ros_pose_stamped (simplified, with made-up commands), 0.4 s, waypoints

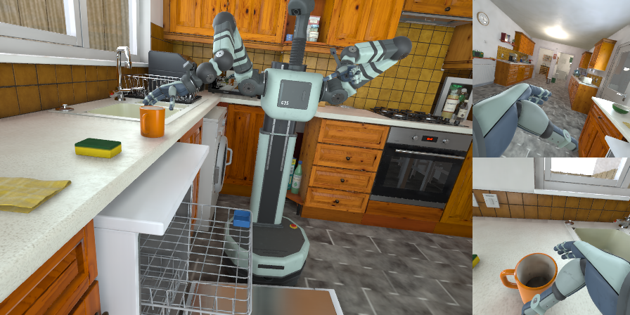R 485 -533 1023, 60 -35 -72, -50 -86 0, 81, tips 13 -19 99, 18 98 99, 3 100 99, -10 98 98. L 493 45 1173, 55 -76 -36, -84 -51 -20, 81, tips 13 10 103, 18 -89 104, 3 -89 105, -11 -90 102. Camera 1370 -296 1166, -95 5 -32, 1 99 10
right_pose: {position: {x: 0.4854, y: -0.5332, z: 1.0230}, orientation: {x: 0.896, y: -0.242, z: 0.359, w: 0.096}}
right_gripper: {position: 0.0806}
right_thumb: {thumb_x: 0.0125, thumb_y: -0.0185, thumb_z: 0.0993}
right_index: {index_x: 0.0177, index_y: 0.0977, index_z: 0.0993}
right_middle: {middle_x: 0.0033, middle_y: 0.1002, middle_z: 0.0992}
right_ring: {ring_x: -0.0105, ring_y: 0.0978, ring_z: 0.0978}
left_pose: {position: {x: 0.4930, y: 0.0448, z: 1.1734}, orientation: {x: 0.689, y: -0.453, z: 0.529, w: 0.202}}
left_gripper: {position: 0.0806}
left_thumb: {thumb_x: 0.0126, thumb_y: 0.0103, thumb_z: 0.1033}
left_index: {index_x: 0.0178, index_y: -0.0890, index_z: 0.1043}
left_middle: {middle_x: 0.0033, middle_y: -0.0895, middle_z: 0.1053}
left_ring: {ring_x: -0.0106, ring_y: -0.0901, ring_z: 0.1021}

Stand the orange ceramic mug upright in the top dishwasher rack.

right_pose: {position: {x: 0.5031, y: -0.5427, z: 0.9970}, orientation: {x: 0.896, y: -0.242, z: 0.360, w: 0.096}}
right_thumb: {thumb_x: 0.0135, thumb_y: -0.0029, thumb_z: 0.1043}
right_index: {index_x: 0.0177, index_y: 0.0860, index_z: 0.1040}
right_middle: {middle_x: 0.0033, middle_y: 0.0935, middle_z: 0.1015}
right_ring: {ring_x: -0.0105, ring_y: 0.0974, ring_z: 0.0981}
left_pose: {position: {x: 0.4929, y: 0.0446, z: 1.1734}, orientation: {x: 0.688, y: -0.453, z: 0.530, w: 0.202}}
